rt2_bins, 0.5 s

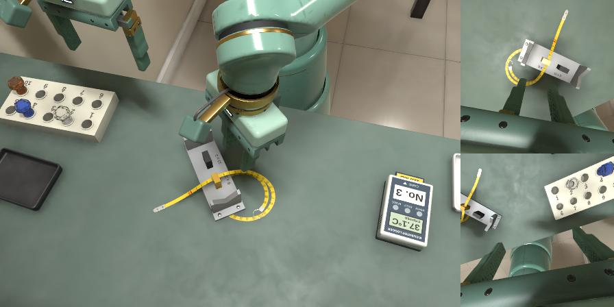R 388 -139 171, 0 0 -100, 0 -100 0, 110. L 438 86 94, 10 -8 -99, -56 -83 1, 36. Camera 688 206 586, -43 -23 -87, -38 92 -6

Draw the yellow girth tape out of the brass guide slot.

0 128 128 128 128 128 128 0 134 117 109 127 122 96 172
